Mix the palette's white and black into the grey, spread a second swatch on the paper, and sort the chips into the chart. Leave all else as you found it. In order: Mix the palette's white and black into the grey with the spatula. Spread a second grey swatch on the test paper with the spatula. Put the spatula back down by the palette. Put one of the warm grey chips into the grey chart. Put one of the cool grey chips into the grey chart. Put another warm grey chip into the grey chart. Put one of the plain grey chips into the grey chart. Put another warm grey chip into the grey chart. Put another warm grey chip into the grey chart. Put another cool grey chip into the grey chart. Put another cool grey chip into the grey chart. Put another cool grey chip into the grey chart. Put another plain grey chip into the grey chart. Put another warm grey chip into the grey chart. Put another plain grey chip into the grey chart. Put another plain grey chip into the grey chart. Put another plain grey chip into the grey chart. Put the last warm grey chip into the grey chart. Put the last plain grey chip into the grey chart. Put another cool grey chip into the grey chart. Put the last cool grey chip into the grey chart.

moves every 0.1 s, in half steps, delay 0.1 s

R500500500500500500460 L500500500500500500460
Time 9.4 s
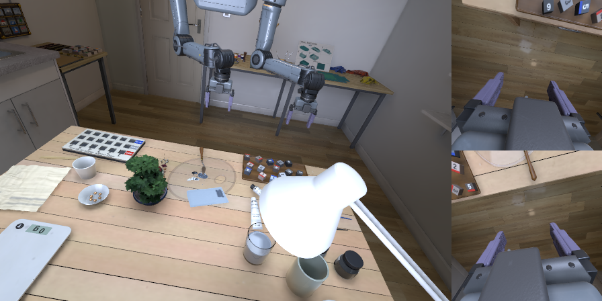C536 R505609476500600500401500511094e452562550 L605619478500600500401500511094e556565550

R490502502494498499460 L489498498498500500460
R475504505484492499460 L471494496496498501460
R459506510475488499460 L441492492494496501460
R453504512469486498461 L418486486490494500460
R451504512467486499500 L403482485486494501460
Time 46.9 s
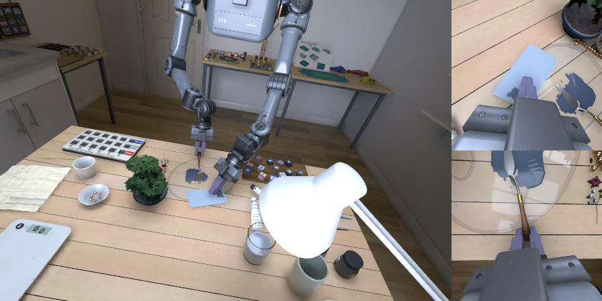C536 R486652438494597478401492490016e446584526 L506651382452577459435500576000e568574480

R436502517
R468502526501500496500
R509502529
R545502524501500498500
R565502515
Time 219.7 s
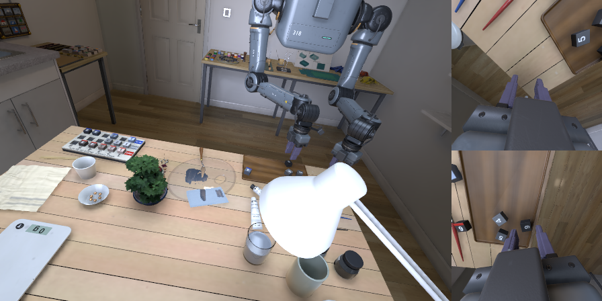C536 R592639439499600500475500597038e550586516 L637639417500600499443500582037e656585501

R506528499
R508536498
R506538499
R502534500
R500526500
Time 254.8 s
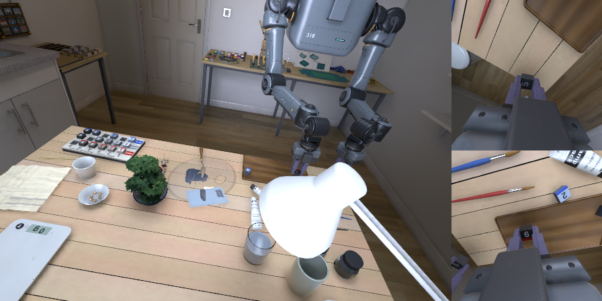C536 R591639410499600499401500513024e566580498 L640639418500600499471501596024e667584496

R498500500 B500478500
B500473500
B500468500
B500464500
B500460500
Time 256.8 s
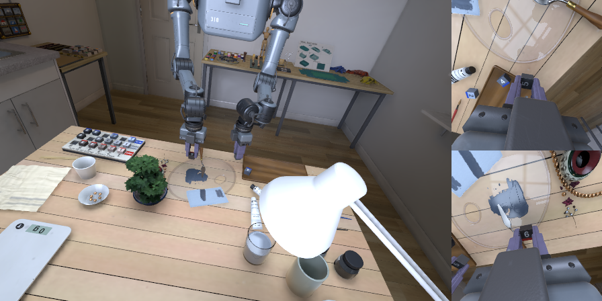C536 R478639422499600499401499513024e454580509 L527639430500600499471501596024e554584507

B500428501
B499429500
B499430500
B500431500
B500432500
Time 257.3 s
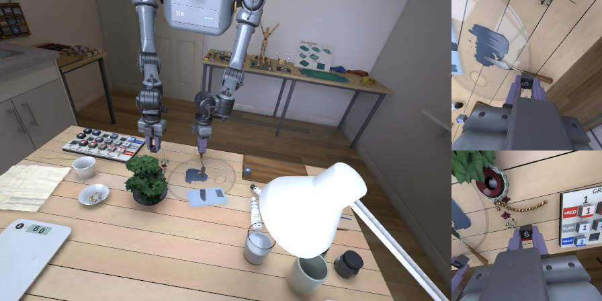C536 R435639426499600499401499513024e406580514 L483639434500600499471501596024e506584512

B500434500
B500437500
B499440500
B499443500
B500446500
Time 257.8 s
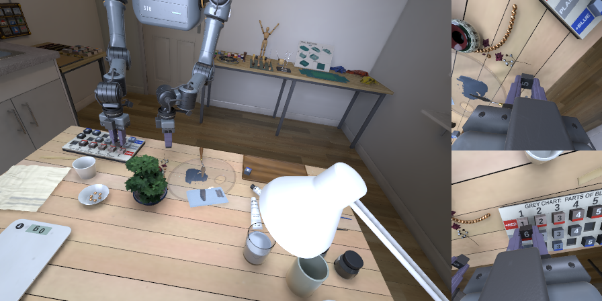C536 R402639429499600499401499513024e378580517 L451639437500600499471501596024e478584515

B500449500
B500453501
B500457501
B500461500
B500465500
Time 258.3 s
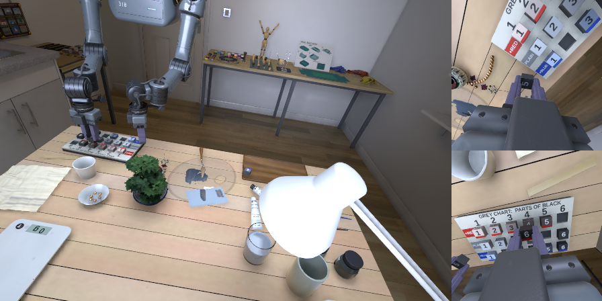C536 R373639432499600499401499513024e346580520 L422639441500600499471501596024e446584518

B500469500
B499474500
B499479500
B500484500
B500489500
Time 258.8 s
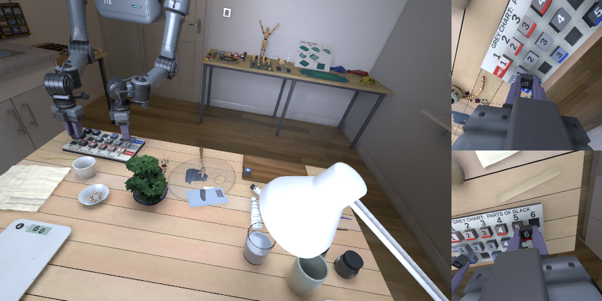C536 R359639434499600499401499513024e334580522 L407639442500600499471501596024e434584520

B500494500
hold
hold
hold
hold
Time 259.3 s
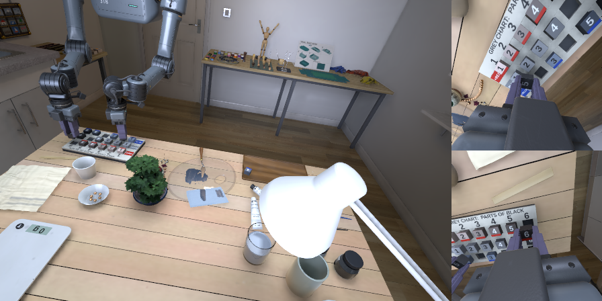C536 R356639434499600499401500513024e331580522 L405639442500600499471501596024e431584520

hold
R494512501
R488524502500502500500
R490528502
R496524501
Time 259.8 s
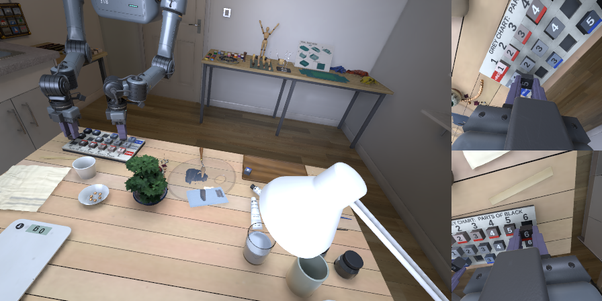C536 R355642435499600499401499513024e331580522 L405639442500600499471501596024e431584520

R500514500
hold
hold
R500500500
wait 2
R502504500
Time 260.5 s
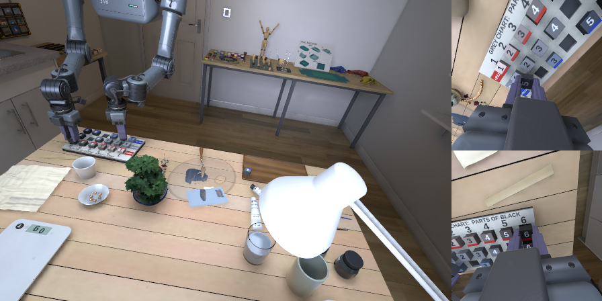C536 R354645435499600499401499513024e331580522 L405639442500600499471501596024e431584520

R504506499
R504508499
R502508500
R500508500
R498508500
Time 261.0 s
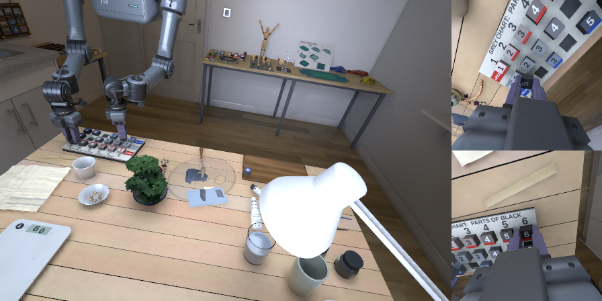C536 R355648435499600499401499513024e332580522 L405639442500600499471501596024e431584520

hold
R500502500
hold
hold
R500500500500500500510
R500500500500500500508
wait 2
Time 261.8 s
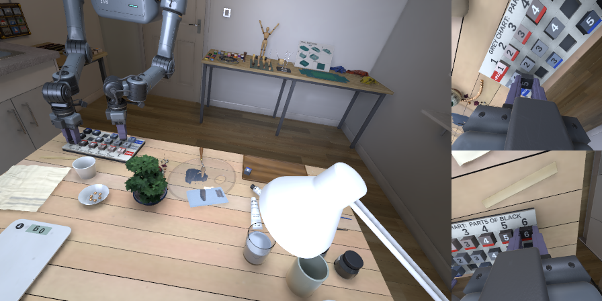C536 R355648435499600499401499513024e332580522 L405639442500600499471501596024e431584520

hold
hold
R500496500 L500500500500502500500
R500484500 L500500500500510500500
R498470500500500500506 L498500500500518500500
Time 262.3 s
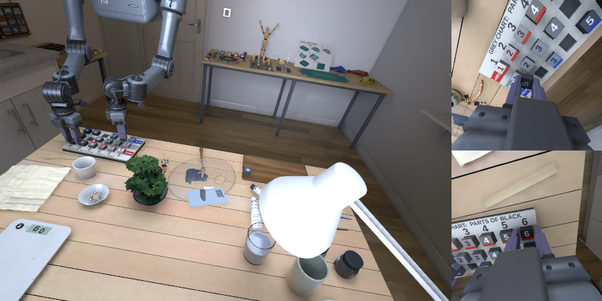C536 R355647435499600499401499513032e332580522 L405639442500600499472501596024e431584520

R486462501500506500500 L484500501500522500500
R470462504500512500500 L467500500500522500500
R444476507500514500500 L441498501500522500500
R420492509500514500500 L419498503500522500500
R406500510500514500500 L407500505500522500500
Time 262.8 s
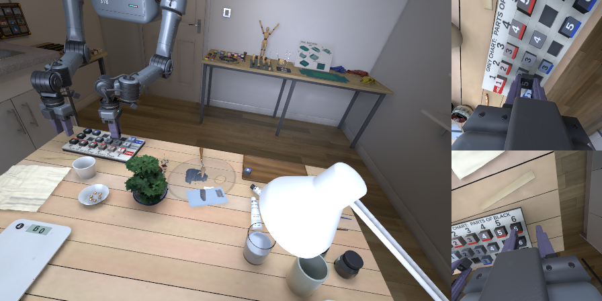C536 R346639436499600498402500522038e328581524 L395639443500600499493501600024e430582517

R402500511500514500500 L405500504500522502500
R409500511500514500500 L409500503500522502500
R416500510500514502500 L417502504500522500500
R438500506500512502500 L437510502500514500500
R460500504500512500500 L462520501
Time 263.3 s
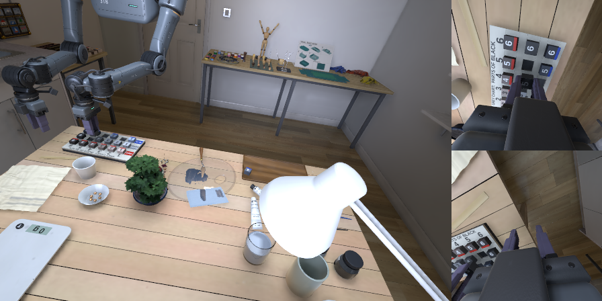C536 R321639438499600499406499535038e321584530 L370640444500600500514500599024e424577508

R482500501500514500500 L486528501
R496502501500514500500 L498528500
R502500500500508500500 L502516500
hold
L500500500
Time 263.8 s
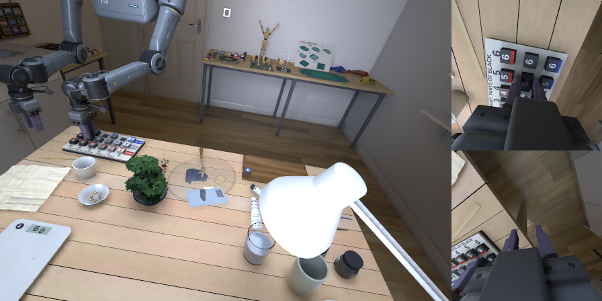C536 R317639439499600499410500544038e319584530 L367646444500600500514500599024e424575504

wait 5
L498504500
L496506499
L498508498
L498508500
L500506500
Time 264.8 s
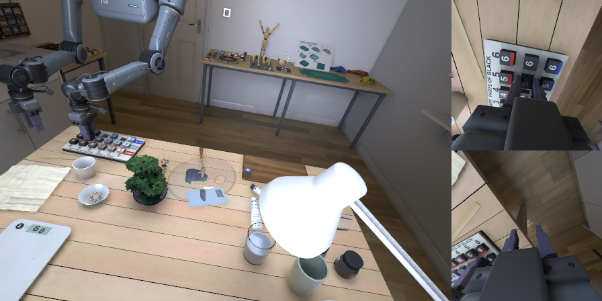C536 R317639439499600499410500544038e319584530 L367647444500600500514500599024e424574503

hold
hold
L500500500500500500510
L500500500500500500508
hold
hold
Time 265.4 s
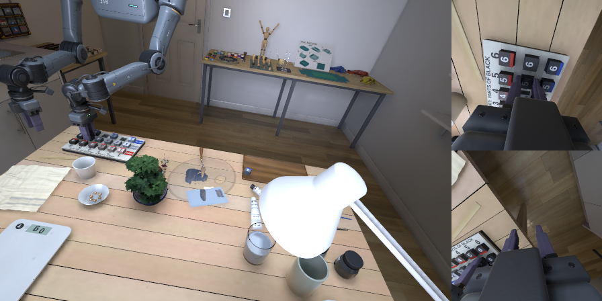C536 R317639439499600499410500544038e319584530 L367648444500600500514500599027e425574503

L500498500
L500484500
R502500500 L502470500500498500506
R514500499 L512464500500490500500
R532500498 L530466498500482500500
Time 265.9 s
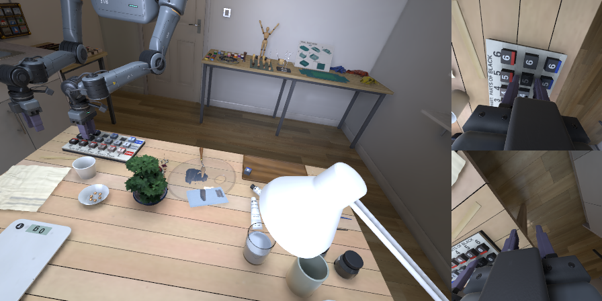C536 R317639439499600499410500544038e319584530 L367644444500600500513500599032e424575504

R558500497 L558480497500480500500
R577500496 L580494493500478500500
R589502495 L592500493500478498500
R593502495 L594500492500480498500
R595500496 L594500492500480500500
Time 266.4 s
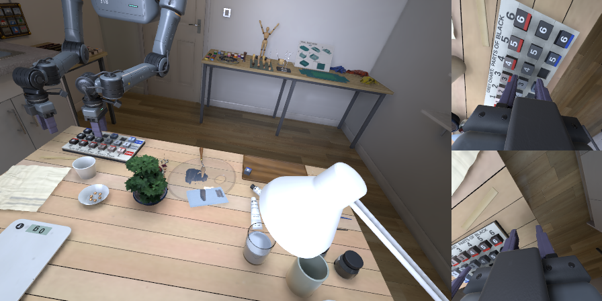C536 R334639438499600499410500544038e324583528 L384639442500600499494501600038e427580513

R595500496 L592500493500480500500
R589500495 L588502493500480500500
R578498495 L580500493500478500500
R558498495 L560500495500478498500
R538500497 L536500497500480498500
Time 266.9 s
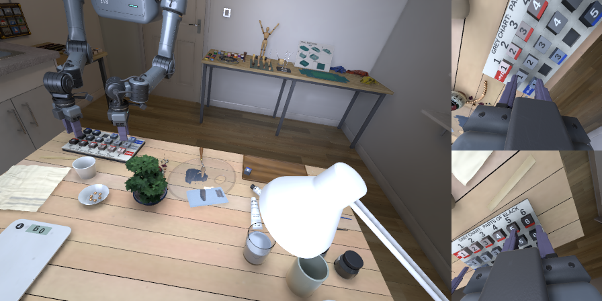C536 R359639436499600499410499544038e332580523 L409639441500600499474501597038e432584520

R516500499 L516500499
R504500501 L504500499500496500500
hold
hold
hold
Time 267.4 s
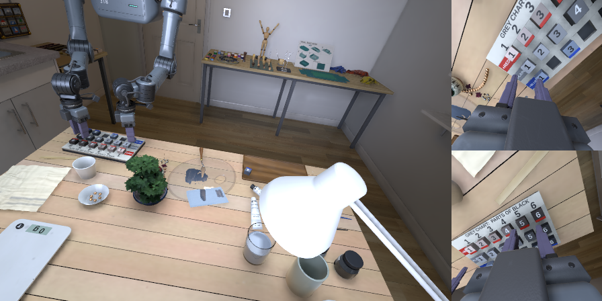C536 R364639436499600499410500544038e335579521 L414639440500600499465501594038e433584520

B500504500
B500509500
B500515500
B500522500
B500528499
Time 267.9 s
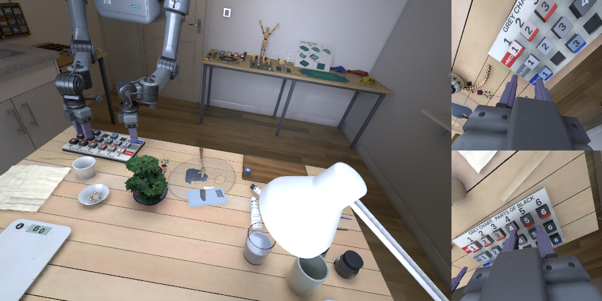C536 R369639436499600499410500544038e338579521 L418639440500600499465501594038e437584520

B500533499
B500539499
B500544500
B500549500
B501553499
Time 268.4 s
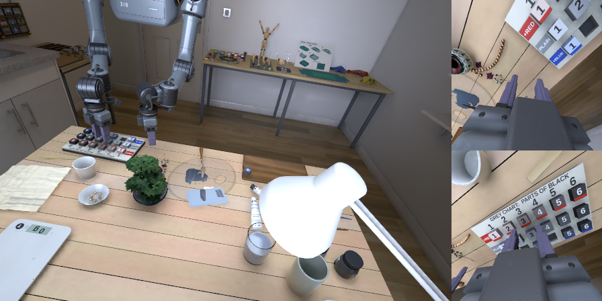C536 R390639434499600499410500544038e358579519 L439639437500600499465501594038e457584518

B501557499
B500561499
B500564499
B500566499
B500568499
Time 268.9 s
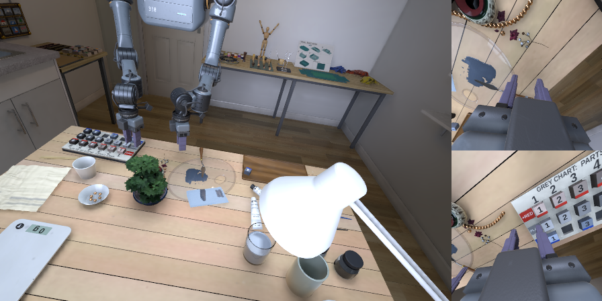C536 R423639430499600499410500544038e390579516 L473639434500600499466501594038e489584514

B500569499
B500571499
B500571499
B500571499
B500570499
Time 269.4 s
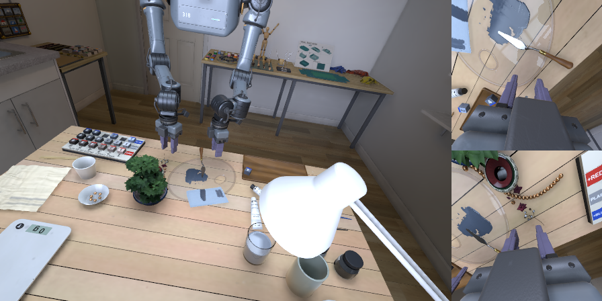C536 R462639426499600499411500545038e429579512 L511639430500600499466501594038e528584510

B500569498
B500567498
B499564499
B499561500
B500558499
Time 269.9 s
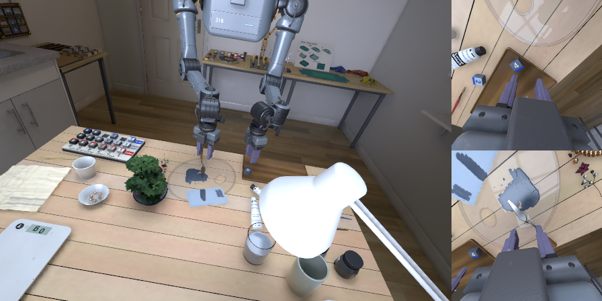C536 R499639422499600499411500545038e467579509 L548639426500600499466501594038e566584506

B500554499
B499550499
B499546499
B500540499
B500535500
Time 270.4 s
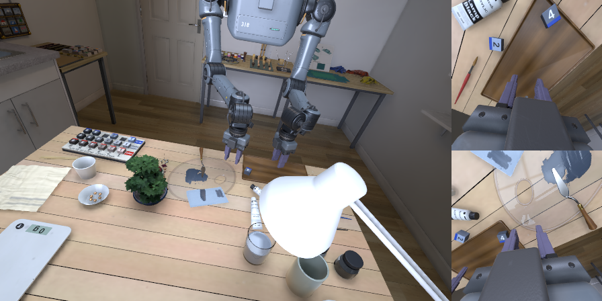C536 R529639420499600499411500546038e500579505 L579639423500600499467501594038e599584502

B500529500
B500523500
B499517500
B499511500
B500505500
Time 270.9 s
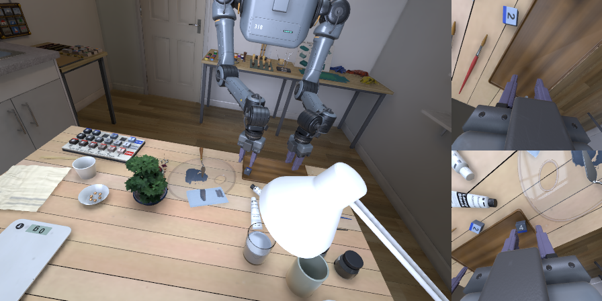C536 R540639418499600499411500546038e511579504 L590639421500600499467501594038e610584501

hold
hold
hold
hold
hold
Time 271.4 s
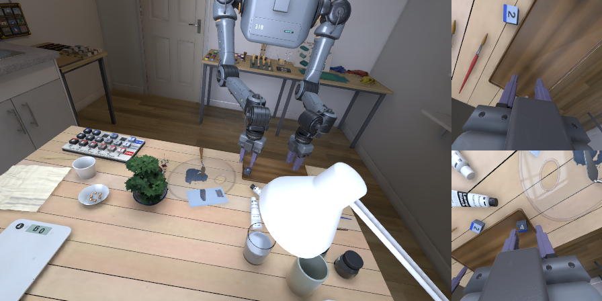C536 R540639418499600499411500546038e512579504 L590639421500600499467501594038e611584501

hold
hold
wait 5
R506512499500498500500e498500500
R512526498
R512536499500498500500
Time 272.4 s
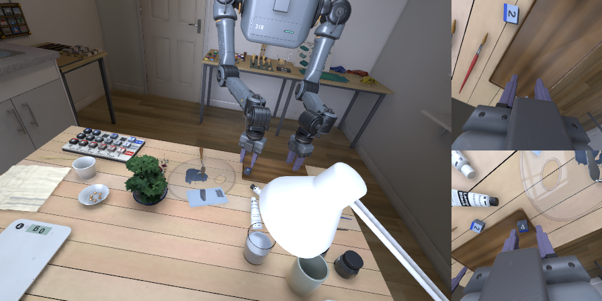C536 R541640418499600499411500545038e512579504 L590639421500600499467501594038e611584501

R514538499500498500500
R508534498500498500500
R502526498
R500514500
hold
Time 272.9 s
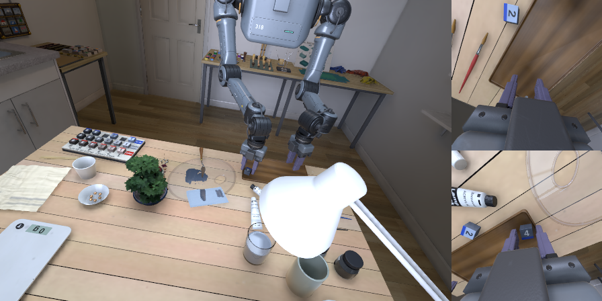C536 R543650418499600499410499543038e514578502 L590639421500600499467501594038e611584501

hold
hold
R500500498500500500462
hold
R500500500
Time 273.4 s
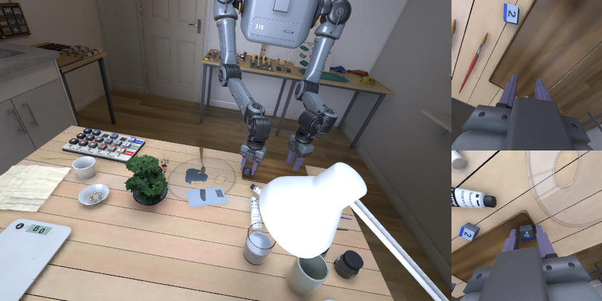C536 R543650418499600499410499543038e515578502 L590639421500600499467501594038e611584501

hold
hold
hold
R500492500
R500480500
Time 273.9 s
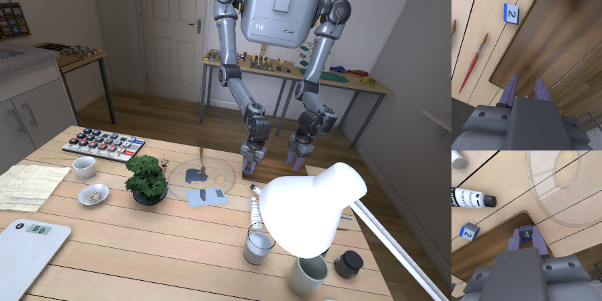C536 R543650418499600499410499543024e515578502 L590639421500600499467501594038e611584501

R498464500 L492500493
R492452500 L480500482500498500500
R476456501500494500500 L461500461
R454474504500482500500 L441498443
R434490508500474500500 L431498433
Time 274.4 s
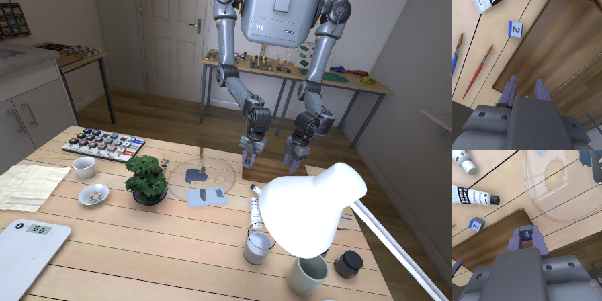C536 R540640418499600498408500540024e512579504 L584639415500600499466501594038e612582496

R426498507500472500500 L428500431
R436502507500472500500 L441500441500498500500
R454500506500474500500 L459498460
R476500503500480502500 L477498478
R492502502500490502500 L492500491
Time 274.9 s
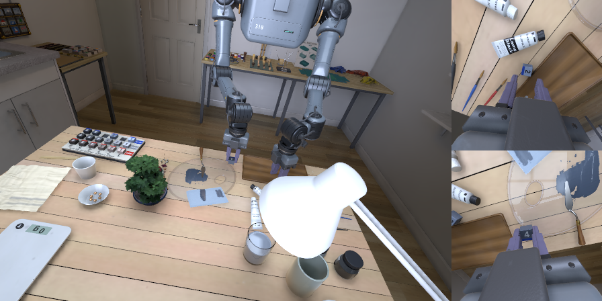C536 R524639420500600498401500515024e505583510 L568639400501600500465501594038e609570475

R500500500
R500500500 L500500500
hold
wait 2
L498500500
hold
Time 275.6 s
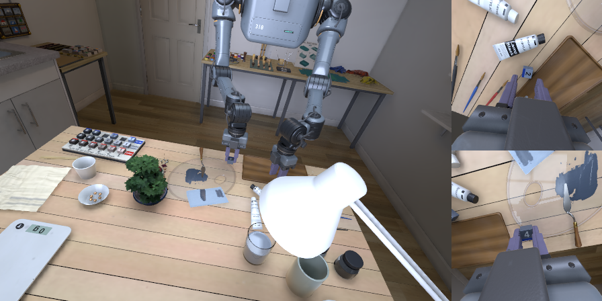C536 R523639420499600498401499513024e504583510 L568639400501600499465501594038e608569474

hold
hold
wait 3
L500514500
L500530500
L500540500
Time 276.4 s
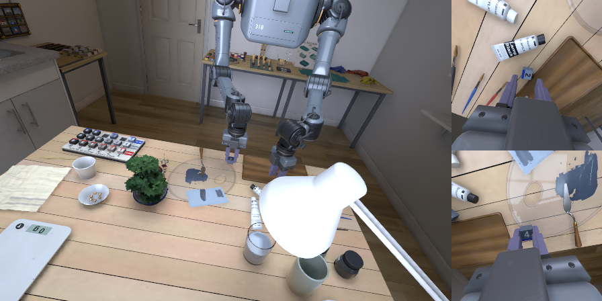C536 R523639420499600498401499513024e504583510 L567642400501600500465501594038e608569474

L498542500
L500538500
L500528500
L500514500
L500504500
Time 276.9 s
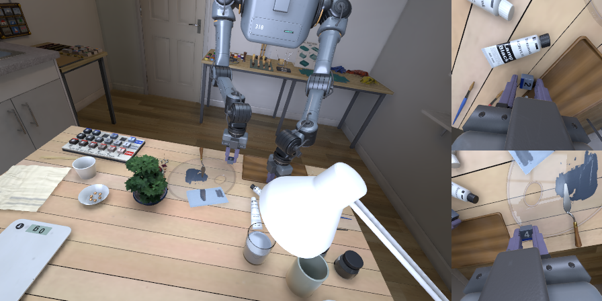C536 R523639420499600498401499513024e504583510 L567651400501600500465501594038e608567471

hold
L500500500500500500462
L500500500
hold
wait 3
L500498500
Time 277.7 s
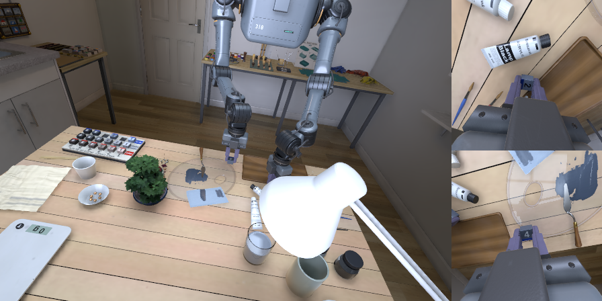C536 R523639420499600498401499513024e504583510 L567651400501600499465501594025e608567471

L500482500
L500462502
L504450507
R501500504 L512448518500498500500
R508500517 L528466543500484500500
